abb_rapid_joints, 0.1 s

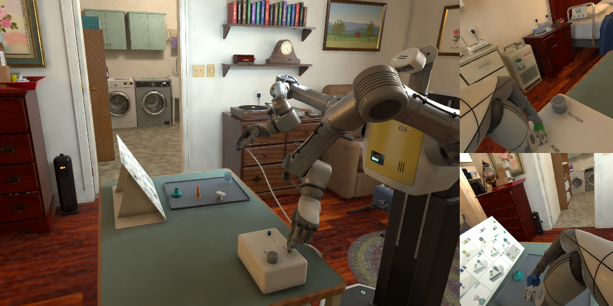R joints 70 93 -64 140 -138 97 -14, 529 -399 272, 76 6 -65, 9 -100 0, 7, tips 16 34 134, 17 64 135, 7 48 68, -11 46 60. L joints 114 27 -122 106 -105 75 -6, 570 102 115, 31 -8 -95, -42 -91 -6, 2, tips 16 -37 134, 17 -62 135, 7 -48 68, -11 -47 61. Torso joints 656. Base. Camera 1042 799 658, -35 -89 -31, -93 36 2
T_ROB_R: MoveAbsJ [69.6,92.9,-64.0,140.1,-138.3,97.1,-13.6], vmax, fine, tool0;
T_ROB_R: g_MoveTo 6.6;
T_ROB_R: Set_thumb [15.8,33.6,133.7];
T_ROB_R: Set_index [16.9,64.4,135.1];
T_ROB_R: Set_middle [7.2,48.4,67.8];
T_ROB_R: Set_ring [-11.1,46.3,60.3];
T_ROB_L: MoveAbsJ [113.6,26.9,-122.3,106.4,-104.9,74.6,-5.8], vmax, fine, tool0;
T_ROB_L: g_MoveTo 2.0;
T_ROB_L: Set_thumb [16.4,-36.9,133.5];
T_ROB_L: Set_index [17.4,-61.8,135.1];
T_ROB_L: Set_middle [7.1,-48.5,68.2];
T_ROB_L: Set_ring [-11.0,-46.6,60.5];
Set_torso [655.7];
Set_base [0.0,0.0,0.0];

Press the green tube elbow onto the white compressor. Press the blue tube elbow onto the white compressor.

T_ROB_R: MoveAbsJ [69.7,92.9,-64.0,140.0,-138.2,97.1,-13.7], vmax, fine, tool0;
T_ROB_R: g_MoveTo 0.0;
T_ROB_R: Set_thumb [19.8,71.6,115.7];
T_ROB_R: Set_index [23.6,29.8,116.8];
T_ROB_R: Set_middle [7.1,48.2,67.7];
T_ROB_R: Set_ring [-11.0,46.0,60.1];
T_ROB_L: MoveAbsJ [113.0,26.0,-122.9,106.0,-105.3,74.4,-5.0], vmax, fine, tool0;
T_ROB_L: g_MoveTo 0.0;
T_ROB_L: Set_thumb [21.4,-72.9,116.5];
T_ROB_L: Set_index [24.6,-26.6,115.1];
T_ROB_L: Set_middle [7.0,-48.4,68.0];
T_ROB_L: Set_ring [-11.0,-46.7,60.6];
Set_base [0.0,0.1,0.0];
